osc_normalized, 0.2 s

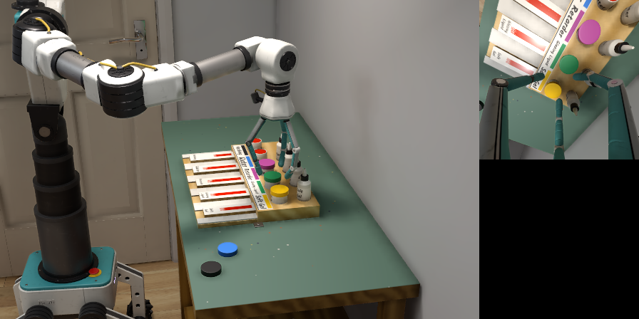R 634 -408 104, 0 0 -100, 100 8 0, 66, tips 0 -41 200, 34 20 199, -33 20 199. Base. Camera 410 -1889 842, 8 90 -43, 100 -9 -1

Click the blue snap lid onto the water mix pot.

[-0.160, -0.232, -0.041, 0.000, 0.000, 0.000, 0.24, 0.000, 0.000, 0.000, 0.000, 0.000, 0.000, 0.000, 0.000, 0.000, 0.000, 0.000, 0.000]
